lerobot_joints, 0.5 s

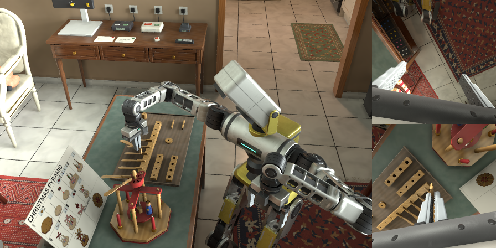R joints 106 89 -90 110 97 -106 103, 335 -432 1046, -1 2 -100, 99 15 -1, 5. L joints 117 60 -80 121 -59 111 -112, 311 230 1150, 0 0 -100, 0 100 0, 110. Torso joints 415. Base. Camera 1022 627 2097, -54 -59 -60, -72 69 -2
{"right_j1.pos": 106.2, "right_j2.pos": 89.3, "right_j3.pos": -89.5, "right_j4.pos": 110.1, "right_j5.pos": 97.4, "right_j6.pos": -105.7, "right_j7.pos": 103.3, "right_grip.pos": 4, "left_j1.pos": 117.3, "left_j2.pos": 60.0, "left_j3.pos": -79.7, "left_j4.pos": 121.1, "left_j5.pos": -59.1, "left_j6.pos": 110.7, "left_j7.pos": -111.8, "left_grip.pos": 100, "t1.pos": 414.6, "forward.pos": 0.0, "left.pos": 0.0, "turn_left.pos": 0.0}

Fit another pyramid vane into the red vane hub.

{"right_j1.pos": 113.0, "right_j2.pos": 64.2, "right_j3.pos": -92.9, "right_j4.pos": 96.3, "right_j5.pos": 102.3, "right_j6.pos": -106.4, "right_j7.pos": 125.9, "right_grip.pos": 0, "left_j1.pos": 117.3, "left_j2.pos": 60.0, "left_j3.pos": -79.7, "left_j4.pos": 121.1, "left_j5.pos": -59.1, "left_j6.pos": 110.6, "left_j7.pos": -111.9, "left_grip.pos": 100, "t1.pos": 414.6, "forward.pos": 0.0, "left.pos": 0.0, "turn_left.pos": 0.0}
